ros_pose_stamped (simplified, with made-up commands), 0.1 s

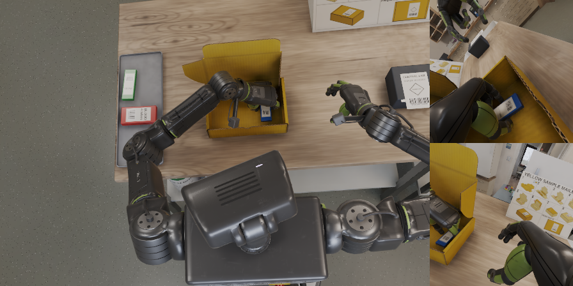R 406 -245 999, 13 34 -93, 99 -3 12, 63, tips 15 8 124, 24 85 125, 6 86 126, -10 41 65, -21 39 60. L 467 -60 880, 11 -5 -99, 0 100 -5, 24, tips 16 -19 124, 16 -73 125, 7 -45 63, -10 -41 56, -22 -42 51. Base. Camera -87 -12 2179, 32 8 -94, -4 -99 -10
right_pose: {position: {x: 0.4057, y: -0.2452, z: 0.9990}, orientation: {x: -0.699, y: -0.691, z: -0.168, w: 0.078}}
right_gripper: {position: 0.0630}
right_thumb: {thumb_x: 0.0150, thumb_y: 0.0076, thumb_z: 0.1244}
right_index: {index_x: 0.0238, index_y: 0.0854, index_z: 0.1251}
right_middle: {middle_x: 0.0060, middle_y: 0.0859, middle_z: 0.1257}
right_ring: {ring_x: -0.0100, ring_y: 0.0407, ring_z: 0.0655}
right_little: {little_x: -0.0212, little_y: 0.0395, little_z: 0.0596}
left_pose: {position: {x: 0.4667, y: -0.0599, z: 0.8804}, orientation: {x: 0.001, y: 0.998, z: -0.026, w: 0.056}}
left_gripper: {position: 0.0244}
left_thumb: {thumb_x: 0.0161, thumb_y: -0.0193, thumb_z: 0.1241}
left_index: {index_x: 0.0157, index_y: -0.0726, index_z: 0.1252}
left_middle: {middle_x: 0.0066, middle_y: -0.0448, middle_z: 0.0626}
left_ring: {ring_x: -0.0102, ring_y: -0.0415, ring_z: 0.0562}
left_little: {little_x: -0.0219, little_y: -0.0418, little_z: 0.0507}
base: {forward: 0.0000, left: 0.0000, turn_left: 0.000}

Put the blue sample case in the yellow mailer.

right_pose: {position: {x: 0.4057, y: -0.2450, z: 0.9991}, orientation: {x: -0.699, y: -0.691, z: -0.168, w: 0.078}}
right_thumb: {thumb_x: 0.0149, thumb_y: 0.0084, thumb_z: 0.1244}
right_middle: {middle_x: 0.0060, middle_y: 0.0862, middle_z: 0.1252}
right_ring: {ring_x: -0.0100, ring_y: 0.0407, ring_z: 0.0653}
right_little: {little_x: -0.0208, little_y: 0.0395, little_z: 0.0595}
left_pose: {position: {x: 0.4672, y: -0.0568, z: 0.8947}, orientation: {x: 0.001, y: 0.998, z: -0.026, w: 0.056}}
left_gripper: {position: 0.0249}
left_thumb: {thumb_x: 0.0159, thumb_y: -0.0192, thumb_z: 0.1242}
left_index: {index_x: 0.0158, index_y: -0.0725, index_z: 0.1252}
left_middle: {middle_x: 0.0066, middle_y: -0.0438, middle_z: 0.0666}
left_ring: {ring_x: -0.0102, ring_y: -0.0410, ring_z: 0.0592}
left_little: {little_x: -0.0219, little_y: -0.0403, little_z: 0.0532}
base: {forward: 0.0001, left: -0.0002, turn_left: 0.000}
